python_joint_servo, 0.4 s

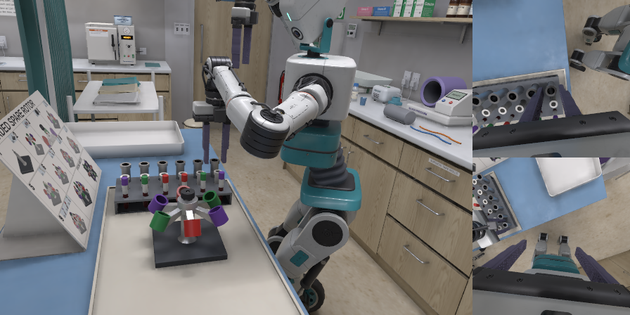R joints 146 1 -96 78 -34 98 -102, 299 57 351, 0 0 -100, 0 -100 0, 128. L joints 60 79 -42 136 100 -107 -3, 296 314 102, 0 0 -100, -87 -50 0, 40. Torso joints 330. Base. Camera 13 1221 486, 22 -90 -37, -96 -26 6
right.servo_j([2.548, 0.022, -1.670, 1.355, -0.599, 1.712, -1.787])
right.gripper.move(0.128)
left.servo_j([1.052, 1.374, -0.738, 2.377, 1.739, -1.860, -0.059])
left.gripper.move(0.040)
torso.move(0.330)
base.move(0.000, 0.000, 0.000)

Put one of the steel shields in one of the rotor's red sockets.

right.servo_j([2.548, 0.023, -1.670, 1.356, -0.599, 1.711, -1.787])
left.servo_j([1.068, 1.365, -0.728, 2.372, 1.756, -1.879, -0.053])
left.gripper.move(0.000)
